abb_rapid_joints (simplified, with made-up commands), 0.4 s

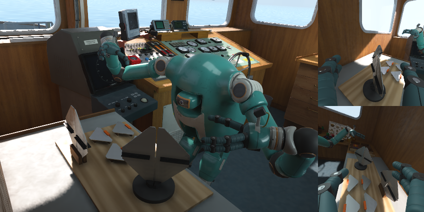R joints 38 68 36 124 -59 70 -124, 406 -227 366, 41 88 -23, 89 -32 34, 97, tips 0 -59 145, 12 55 146, -12 55 146. L joints 40 52 40 98 -64 84 -128, 497 354 304, 48 -87 -7, -87 -48 1, 126, tips 0 75 145, 12 -74 147, -12 -74 147. Torso joints 413. Base. Camera 1001 649 625, -65 -64 -41, -72 69 5
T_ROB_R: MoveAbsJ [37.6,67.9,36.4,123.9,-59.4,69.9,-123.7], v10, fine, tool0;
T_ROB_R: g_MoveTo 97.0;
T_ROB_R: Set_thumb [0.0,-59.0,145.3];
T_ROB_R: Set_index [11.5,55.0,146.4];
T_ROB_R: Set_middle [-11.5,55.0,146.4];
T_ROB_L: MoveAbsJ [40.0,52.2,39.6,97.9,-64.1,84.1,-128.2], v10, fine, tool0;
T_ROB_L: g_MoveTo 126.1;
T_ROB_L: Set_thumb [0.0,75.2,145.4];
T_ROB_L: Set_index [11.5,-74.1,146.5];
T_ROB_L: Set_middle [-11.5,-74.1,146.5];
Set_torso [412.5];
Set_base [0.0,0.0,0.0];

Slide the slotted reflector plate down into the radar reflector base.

T_ROB_R: MoveAbsJ [57.4,73.3,5.7,102.7,-61.2,75.4,-132.5], v400, fine, tool0;
T_ROB_R: g_MoveTo 69.8;
T_ROB_R: Set_thumb [0.0,-47.7,145.5];
T_ROB_R: Set_index [11.5,35.9,146.5];
T_ROB_R: Set_middle [-11.5,35.9,146.5];
T_ROB_L: MoveAbsJ [40.0,52.2,39.5,97.8,-64.1,84.1,-128.3], v10, fine, tool0;
Set_base [0.0,0.3,0.0];
